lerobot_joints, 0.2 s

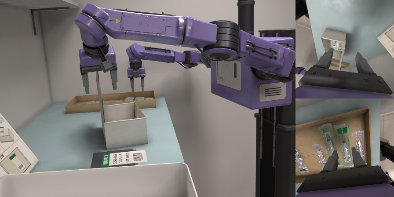R joints 150 99 41 107 -52 -131 -18, 398 -522 80, -2 -9 -100, -97 25 0, 44. L joints 113 24 70 38 0 -116 -36, 647 191 241, -4 -50 -86, 100 -2 -3, 70. Torso joints 692. Base. Camera 706 1081 391, -21 -95 -22, -97 23 -7
{"right_j1.pos": 149.8, "right_j2.pos": 99.3, "right_j3.pos": 40.5, "right_j4.pos": 106.8, "right_j5.pos": -52.4, "right_j6.pos": -131.2, "right_j7.pos": -17.8, "right_grip.pos": 46, "left_j1.pos": 112.7, "left_j2.pos": 23.8, "left_j3.pos": 69.7, "left_j4.pos": 38.1, "left_j5.pos": -0.3, "left_j6.pos": -116.0, "left_j7.pos": -35.8, "left_grip.pos": 75, "t1.pos": 691.7, "forward.pos": 0.0, "left.pos": 0.0, "turn_left.pos": 0.0}

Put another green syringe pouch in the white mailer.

{"right_j1.pos": 148.8, "right_j2.pos": 101.1, "right_j3.pos": 35.5, "right_j4.pos": 108.0, "right_j5.pos": -60.5, "right_j6.pos": -122.8, "right_j7.pos": -22.2, "right_grip.pos": 46, "left_j1.pos": 112.7, "left_j2.pos": 23.9, "left_j3.pos": 69.7, "left_j4.pos": 38.1, "left_j5.pos": -0.3, "left_j6.pos": -116.0, "left_j7.pos": -35.8, "left_grip.pos": 75, "t1.pos": 691.7, "forward.pos": 0.1, "left.pos": 0.0, "turn_left.pos": 0.0}
